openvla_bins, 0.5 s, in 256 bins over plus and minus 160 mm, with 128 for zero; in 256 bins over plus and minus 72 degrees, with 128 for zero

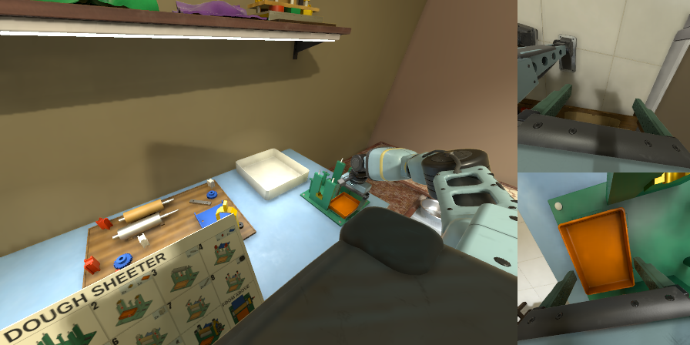R 415 129 803, 0 81 59, -57 -48 67, 104. L -253 996 371, 1 81 59, -83 33 -44, 110. Base. Camera 1440, 0 -81 -59

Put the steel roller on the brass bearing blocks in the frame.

115 83 95 127 157 142 240 128 128 128 128 128 128 255 128 128 128
